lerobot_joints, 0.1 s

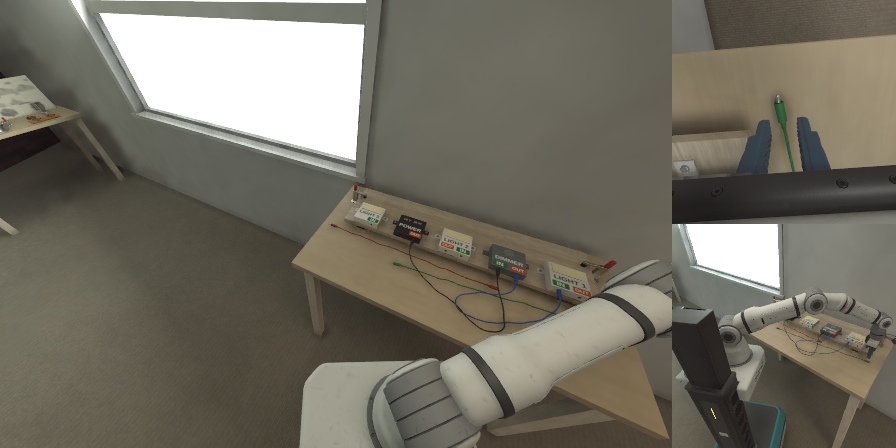R joints 73 67 49 -1 64 46, 275 -703 862, -1 -1 -100, -88 48 0, 25. Torso joints 516. Base. Camera 5 147 1551, 71 -2 -70, -2 -100 0
{"j1.pos": 72.8, "j2.pos": 66.7, "j3.pos": 48.6, "j4.pos": -0.6, "j5.pos": 64.2, "j6.pos": 46.1, "grip.pos": 22, "t1.pos": 515.8, "forward.pos": 0.0, "left.pos": 0.0, "turn_left.pos": 0.0}

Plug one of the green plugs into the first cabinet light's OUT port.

{"j1.pos": 73.0, "j2.pos": 67.6, "j3.pos": 48.0, "j4.pos": -0.7, "j5.pos": 63.6, "j6.pos": 45.9, "grip.pos": 22, "t1.pos": 515.9, "forward.pos": 0.0, "left.pos": 0.0, "turn_left.pos": 0.0}
